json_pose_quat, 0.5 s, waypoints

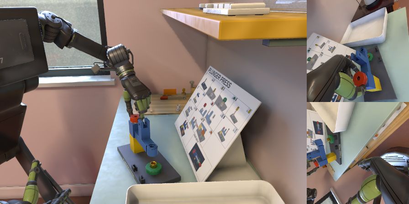R 402 -178 102, -37 91 17, 34 30 -89, 96, tips 15 -12 123, 21 106 124, 4 106 125, -13 107 122, -28 104 102. L 470 143 151, -1 0 -100, -92 40 0, 22, tips 15 -22 124, 15 -75 125, 7 -44 74, -10 -40 66, -21 -39 59. Base. Camera 859 -511 504, -41 83 -37, 90 43 -3
{"right": {"position": [0.402, -0.178, 0.102], "rotation": [0.764, -0.589, -0.261, -0.024], "gripper": 0.096, "thumb": [0.015, -0.012, 0.123], "index": [0.021, 0.106, 0.124], "middle": [0.004, 0.106, 0.125], "ring": [-0.013, 0.107, 0.122], "little": [-0.028, 0.104, 0.102]}, "left": {"position": [0.470, 0.143, 0.151], "rotation": [0.003, 0.549, -0.836, -0.001], "gripper": 0.022, "thumb": [0.015, -0.022, 0.124], "index": [0.015, -0.075, 0.125], "middle": [0.007, -0.044, 0.074], "ring": [-0.010, -0.040, 0.066], "little": [-0.021, -0.039, 0.059]}, "base": [0.000, 0.000, 0.000]}

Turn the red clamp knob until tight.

{"left": {"rotation": [0.001, 0.546, -0.838, -0.004], "gripper": 0.004, "thumb": [0.016, -0.038, 0.120], "index": [0.017, -0.059, 0.122], "middle": [0.007, -0.044, 0.069], "ring": [-0.010, -0.040, 0.061], "little": [-0.020, -0.039, 0.055]}}
